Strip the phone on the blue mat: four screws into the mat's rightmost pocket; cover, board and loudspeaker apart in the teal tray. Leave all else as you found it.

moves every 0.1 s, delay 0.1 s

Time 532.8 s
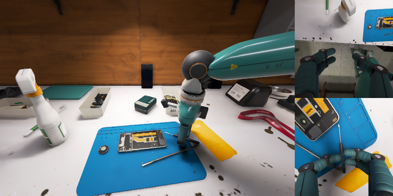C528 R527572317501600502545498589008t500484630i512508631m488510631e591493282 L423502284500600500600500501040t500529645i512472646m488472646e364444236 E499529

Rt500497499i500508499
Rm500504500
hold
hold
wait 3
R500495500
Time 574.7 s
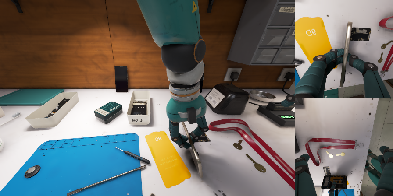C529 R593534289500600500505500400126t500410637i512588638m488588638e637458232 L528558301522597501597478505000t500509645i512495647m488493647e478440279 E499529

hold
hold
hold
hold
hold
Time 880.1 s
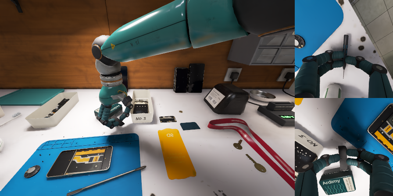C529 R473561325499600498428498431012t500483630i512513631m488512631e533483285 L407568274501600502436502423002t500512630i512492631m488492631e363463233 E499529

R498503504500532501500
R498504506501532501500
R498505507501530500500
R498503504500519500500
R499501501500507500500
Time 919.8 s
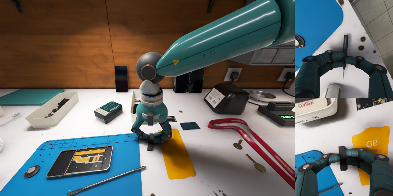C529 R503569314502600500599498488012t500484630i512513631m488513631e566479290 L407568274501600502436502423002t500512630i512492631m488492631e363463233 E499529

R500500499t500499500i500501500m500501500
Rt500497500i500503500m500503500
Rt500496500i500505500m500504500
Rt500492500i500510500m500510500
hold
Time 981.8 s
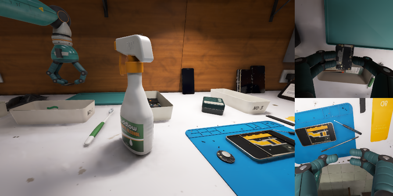C517 R596514295503600500600497506024t500479629i512520631m488520631e639446235 L425520365499600499600502510033t500526629i512477630m488476630e396460296 E503517

L496524526
L496525526
L496524525
L498522515
L499519505
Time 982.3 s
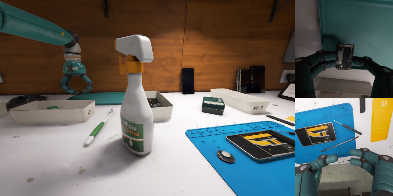C517 R596514295503600500600497506024t500479629i512520631m488520631e639446235 L423533378498600499600502510033t500526629i512477630m488477630e412469305 E503517

L499512501
hold
L501500500501500500500
hold
hold
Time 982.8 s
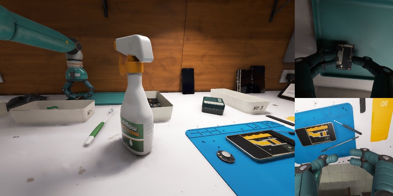C517 R596514295502600500600498506024t500479629i512520631m488520631e639446235 L423539380498600500600502510033t500526629i512477630m488476630e414472306 E503517

hold
L500502501
L500503501
L500505500
L500505500
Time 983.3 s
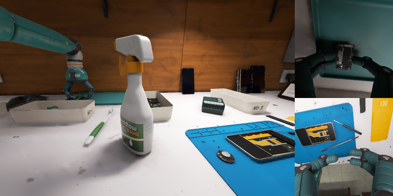C517 R596514295503600500600498506024t500479629i512520631m488520631e639446235 L423540380498600500600502510033t500526629i512477630m488476630e414472306 E503517

L500505500
L500504500
L500504499
L500505500
L500505500
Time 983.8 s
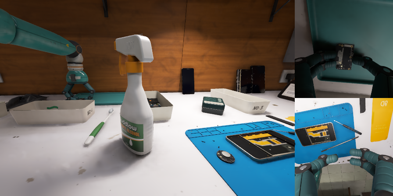C517 R596514295503600500600498506024t500479629i512520631m488520631e639446235 L423542380498600500600502510033t500526629i512477630m488476630e415473306 E503517

L500500500
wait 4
L500500500
hold
Lt500499500i500501500m500501500
Lt500501500i500499500m500499500
Lt500503500i500497500m500497500
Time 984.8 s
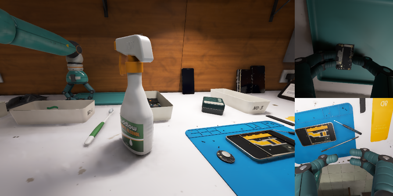C517 R596514295502600500600498506024t500479629i512520631m488520631e639446235 L423542380498600500600502510033t500526629i512476630m488476630e415474306 E503517

Lt500504500i500496500m500496500
Lt500505500i500494500m500495500
Lt500507501i500494500m500494500
Lt500504501
Lt500503501
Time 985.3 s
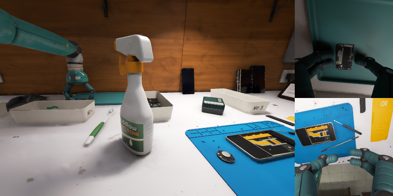C517 R596514295503600500600498506024t500479629i512520631m488520631e639446235 L423542380498600500600502510045t500532629i512470630m488470630e415474306 E503517

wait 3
L500499500t500501501
L500494500
L500487500
L500479500t500499499
L500474500
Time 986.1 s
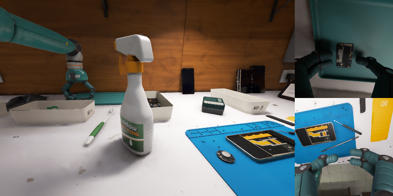C517 R596514295502600500600498506024t500479629i512520631m488520631e639446235 L423539380498600500600502510049t500534630i512468630m488468630e414472306 E503517

L500471500
L501474500
L500485500
hold
L500500500
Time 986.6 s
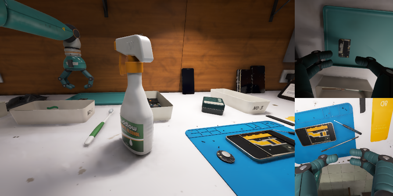C517 R596514295503600500600498506024t500479629i512520631m488520631e639446235 L423527380498600500600502510048t500533629i512468630m488468630e413466305 E503517

L500500500
L501498497t500496500i500505500m500505500
L506491485
L510484472i500504500
L512479464t500497500i500501500m500501500
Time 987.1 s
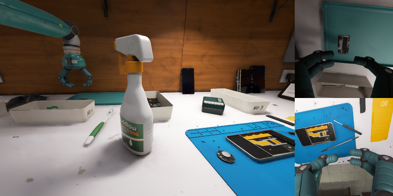C518 R595519295502600500600498506024t500479629i512520631m488520631e638451235 L423529376498600500600502510041t500530629i512472630m488472630e408469304 E503517

L515477459t500496499i500501499m500501499
L515474456t500499500i500501500m500501500
L512471455m500500501
L509470454i500500501m500500501
L509470454
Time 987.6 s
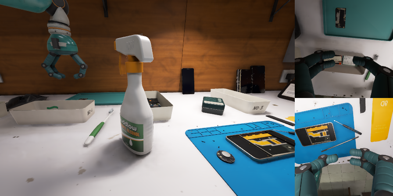C517 R596514295502600500600498506024t500479629i512520631m488520631e639446235 L431510353497600501600503509037t500528629i512473630m488473631e391456291 E503517

L509470454498500499500
L509469455
L509469455
L509470454e489482479
L511469456499504499500
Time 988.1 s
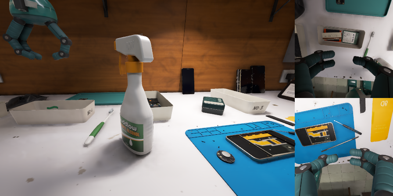C517 R596514295502600500600498506024t500479629i512520631m488520631e639446235 L435494328498600501600502509038t500528629i512473631m488473631e381449279 E503517

L515469458499511499500
L517469461499516500500
L518469462498518500500
L518469462498519500500
L518468461499519500500
